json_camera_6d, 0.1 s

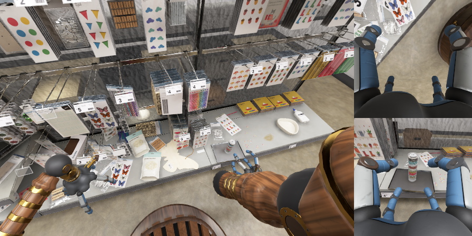R 444 280 1089, -24 -59 77, 75 39 54, 110, tips 0 -65 179, 64 0 179, 0 64 179, -65 0 179. L -437 353 797, 0 63 78, 97 -20 16, 195, tips 0 110 179, 110 0 179, 0 -110 179, -110 0 179. Camera 1325, 0 -63 -78
{"right": {"position": [0.444, 0.280, 1.089], "rotation": [0.621, -0.704, -0.345, 0.745, 0.394, 0.538], "gripper": 0.110, "thumb": [0.000, -0.065, 0.179], "index": [0.064, 0.000, 0.179], "middle": [0.000, 0.064, 0.179], "ring": [-0.065, 0.000, 0.179]}, "left": {"position": [-0.437, 0.353, 0.797], "rotation": [-0.259, -0.750, 0.609, 0.966, -0.201, 0.162], "gripper": 0.195, "thumb": [0.000, 0.110, 0.179], "index": [0.110, 0.000, 0.179], "middle": [0.000, -0.110, 0.179], "ring": [-0.110, 0.000, 0.179]}}

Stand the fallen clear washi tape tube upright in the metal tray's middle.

{"right": {"position": [0.446, 0.284, 1.080], "rotation": [0.622, -0.702, -0.346, 0.743, 0.391, 0.543], "gripper": 0.110, "thumb": [0.000, -0.065, 0.179], "index": [0.065, 0.000, 0.179], "middle": [0.000, 0.064, 0.178], "ring": [-0.064, 0.000, 0.179]}, "left": {"position": [-0.437, 0.353, 0.798], "rotation": [-0.259, -0.750, 0.608, 0.966, -0.201, 0.163], "gripper": 0.195, "thumb": [0.000, 0.110, 0.179], "index": [0.110, 0.000, 0.179], "middle": [0.000, -0.110, 0.179], "ring": [-0.110, 0.000, 0.179]}}
